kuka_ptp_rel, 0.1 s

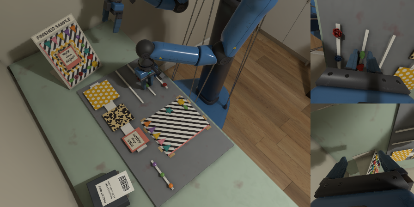R joints 25 -9 135 10 -106 -21, 397 -326 953, 37 0 -93, 0 100 0, 94. L joints -32 6 98 0 -104 -57, 413 5 831, 0 0 -100, 100 1 0, 29. Torso joints 703. Base. Camera 768 560 1692, -32 -43 -84, -81 59 0

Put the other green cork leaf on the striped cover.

L: PTP_REL {A1 0.02, A2 0.04, A3 -0.17, A4 0.01, A5 0.06, A6 -0.01}
L: GRIP(9.8)
